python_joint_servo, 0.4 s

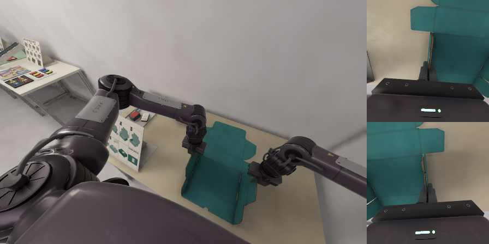R joints 81 47 -103 106 -72 -11 -32, 426 -189 133, 0 2 -100, 0 -100 -2, 2. L joints 86 34 -109 104 -69 -8 -21, 425 118 134, 0 -2 -100, 0 -100 2, 2. Torso joints 901. Base. Head 26 49. Camera 126 33 750, 59 29 -75, 43 -90 0
right.servo_j([1.413, 0.817, -1.794, 1.849, -1.254, -0.193, -0.560])
right.gripper.move(0.002)
left.servo_j([1.493, 0.591, -1.895, 1.808, -1.206, -0.143, -0.367])
left.gripper.move(0.002)
torso.move(0.901)
base.move(0.000, 0.000, 0.000)
head.move(0.449, 0.849)

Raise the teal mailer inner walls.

right.servo_j([1.385, 0.626, -1.779, 1.781, -1.283, -0.215, -0.432])
right.gripper.move(0.000)
left.servo_j([1.471, 0.390, -1.884, 1.701, -1.225, -0.137, -0.265])
left.gripper.move(0.000)
torso.move(0.896)
